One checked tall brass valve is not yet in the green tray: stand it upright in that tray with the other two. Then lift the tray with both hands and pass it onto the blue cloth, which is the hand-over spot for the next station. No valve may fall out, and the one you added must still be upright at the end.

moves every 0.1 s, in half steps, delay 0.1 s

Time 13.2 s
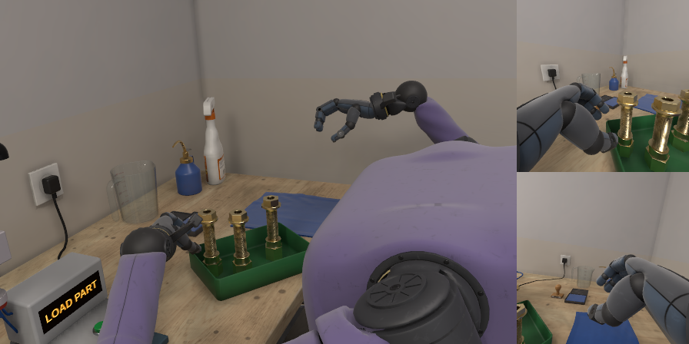C519 R535575523433571477433456560034t517515605i526565606m507565606e631610517 L459609459543569558555531423034t517485605i526435607m507435607e459606343

R484520491521486499500 L498492488508522529500
R483520489521486499500 L500492487508522529500
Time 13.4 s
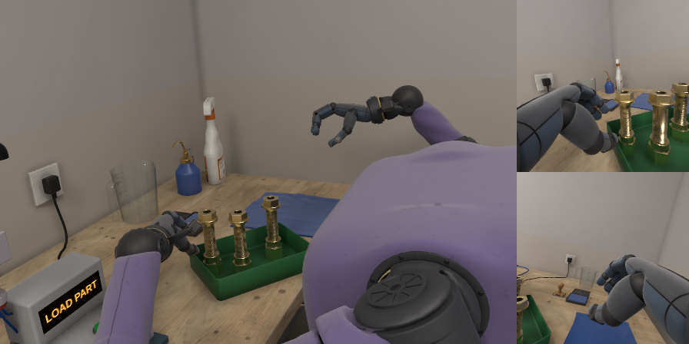C519 R533578522434572479430451551034t517515605i526565606m507565606e631611517 L459608458541571557545538419034t517485605i526435607m507435607e459605343

R485520486521484499500 L500494487507522527500
R485520486521484499500 L501494489507522527500
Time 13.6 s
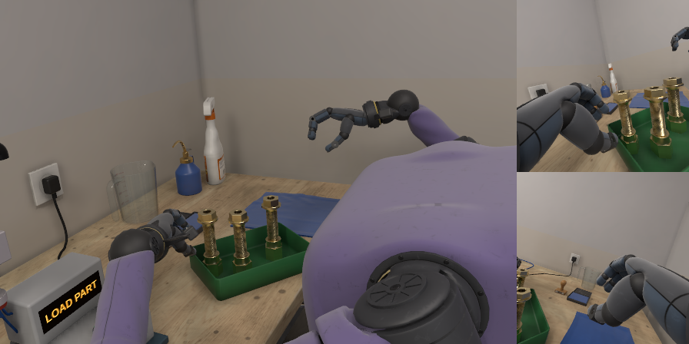C519 R531580522436574481427448543034t517515605i526565606m507565606e631612517 L458608457538574556533545417034t517485605i526435607m507435607e459605342

R485520488521484499500 L501494489508522529500
R485520488521484499500e502488506 L503496490508522529500
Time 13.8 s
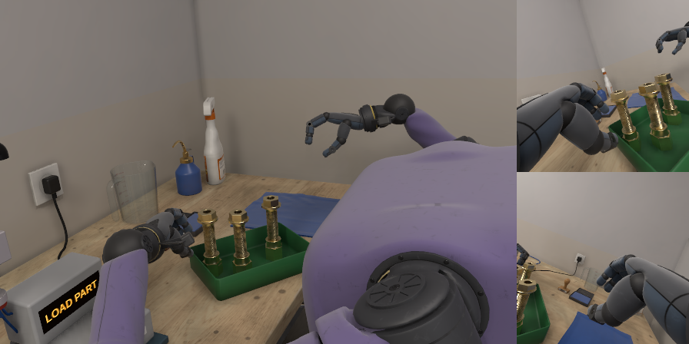C519 R529583520437576483424445534034t517515605i526565606m507565606e631612517 L458607456535576555521551416034t517485605i526435607m507435607e460606343

R485520486519484500500 L504498492507522527500
R484522484518484498500 L504500492509520526500
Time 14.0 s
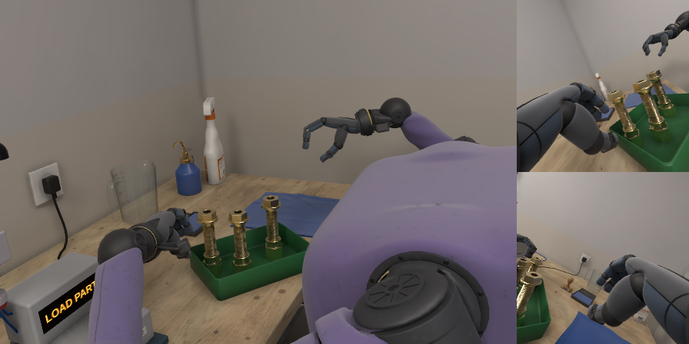C519 R527586519438577485422443525034t517515605i526565606m507565606e631611517 L458607455531578555508555417034t517485605i526435607m507435607e460607343

R484522484521484499500 L506500492510520528500
R486522484521484499500 L506502494508522529500
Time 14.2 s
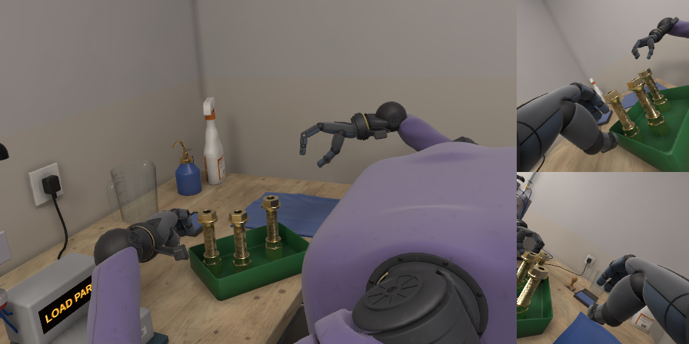C519 R525589518440579487420442516034t517515605i526565606m507565606e631610518 L458607455528579555496558419034t517485605i526435607m507435607e460609344

R487522481521484499500 L507504495507522527500e501500515
R485524482521484499500 L508504497507522527500
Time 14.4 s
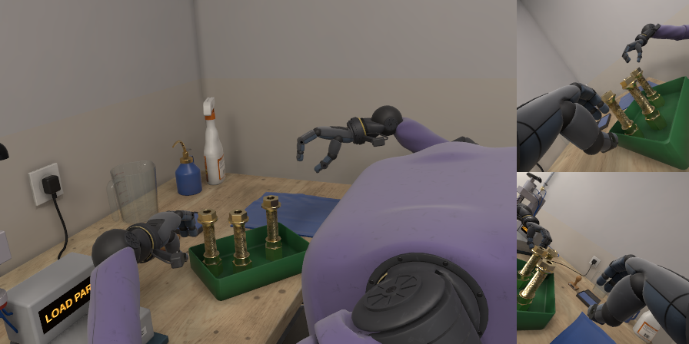C519 R523591517441580490419441506034t517515605i526565606m507565606e630610518 L458608454524580556483560422034t517485605i526435607m507435607e461610345

R485524482521484499500 L509506497508522529500
R487524481521486499500 L510508499507520527500
